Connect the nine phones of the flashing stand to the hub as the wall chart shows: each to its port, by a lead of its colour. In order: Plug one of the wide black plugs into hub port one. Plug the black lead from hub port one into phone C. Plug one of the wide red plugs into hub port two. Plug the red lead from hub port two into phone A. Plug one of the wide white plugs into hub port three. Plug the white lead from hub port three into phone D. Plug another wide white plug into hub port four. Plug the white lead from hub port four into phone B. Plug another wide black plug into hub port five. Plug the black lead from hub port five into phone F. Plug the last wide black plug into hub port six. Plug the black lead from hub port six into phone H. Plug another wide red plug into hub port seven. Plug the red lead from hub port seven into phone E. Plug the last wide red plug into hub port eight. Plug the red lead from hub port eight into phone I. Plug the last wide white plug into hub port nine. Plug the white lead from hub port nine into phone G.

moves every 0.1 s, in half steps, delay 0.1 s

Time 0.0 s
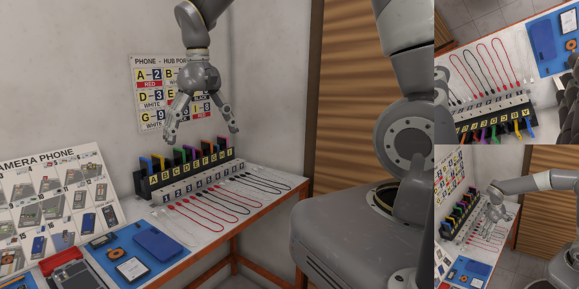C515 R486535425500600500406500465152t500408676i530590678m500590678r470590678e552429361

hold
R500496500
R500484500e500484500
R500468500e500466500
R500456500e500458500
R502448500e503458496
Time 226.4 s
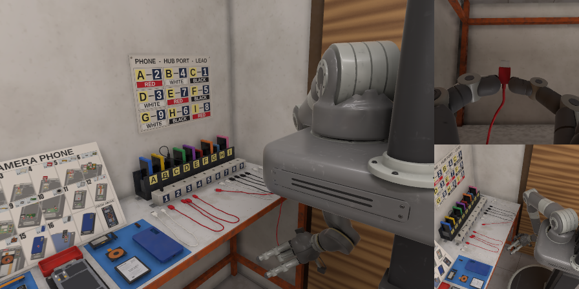C515 R553673473444561556427495432009t500480657i530625657m500512659r470627655e573538464

Rt500501499i500502498m500498499r500501499
Rt500500499i500501500m500499500r500501500
Rt500498500m500502500
Rt500497500m500503500
Rt500495500i500499501m500505500
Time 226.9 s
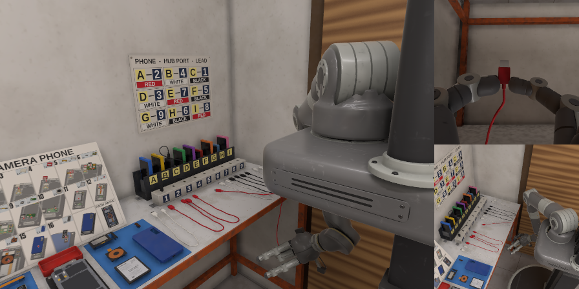C515 R553672473444561556427495432010t500479657i530625657m500513659r470626655e573538464

Rt500489500m500513500r500499501
Rt500493501i500500501m500512501
Rr500498502
hold
Rm500502500
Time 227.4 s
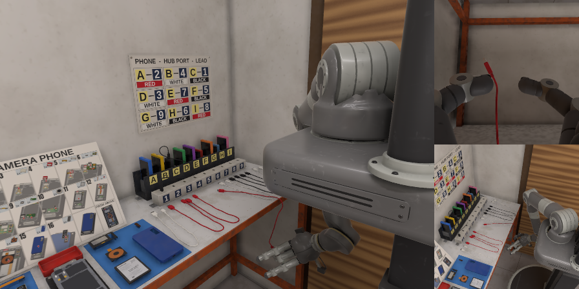C515 R553672473444561556427495432031t500471658i530624658m500526660r470625656e573538464

hold
Ri500502498m500501500
hold
hold
Ri500503497
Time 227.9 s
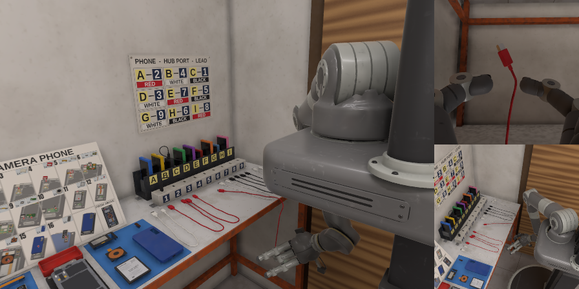C515 R553673473444561556427495432033t500470658i530623659m500527660r470625657e573538464

hold
hold
hold
hold
R506500494t500503500i500502498m500498500
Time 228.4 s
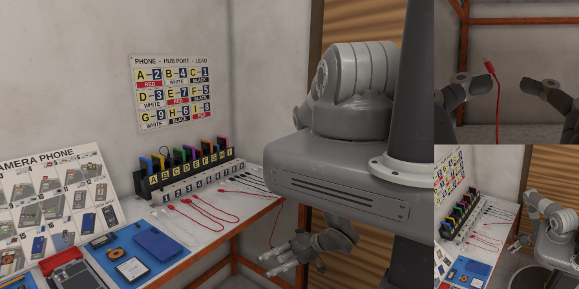C515 R553673473444561556427495432033t500470658i530623659m500527660r470625657e573538464

R511500490t500502499m500497499r500499501
R514498488499496497500t500506498i500499501m500491497r500494505
R517494487499490495500t500501499i500503497m500498499r500500501
R513488494498482492500t500505498i500500499m500493497r500496504
R509484501496476488500t500499500i500503497m500500501r500503498
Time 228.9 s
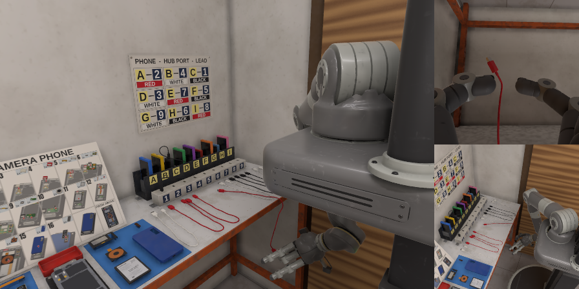C515 R557672470443563553430497428024t500474657i530621660m500522658r470622659e573537464

R506484506496472488500t500499501i500505496m500503502r500502498
R504484505496472488500i500503497
R505482503495472490500i500505496r500502498
R505484503495472490500r500505496
R504488505498476492500
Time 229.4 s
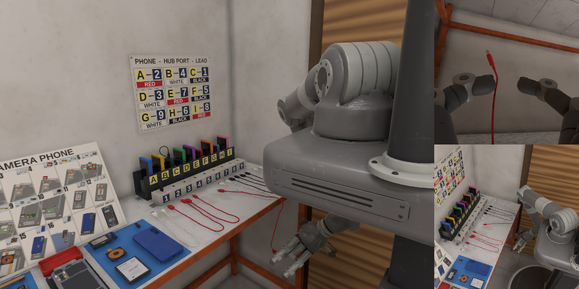C515 R559667470439572534451500413027t500474658i530623658m500524660r470621660e561530467

R502492504499484495500r500503497
R502496501
hold
hold
hold
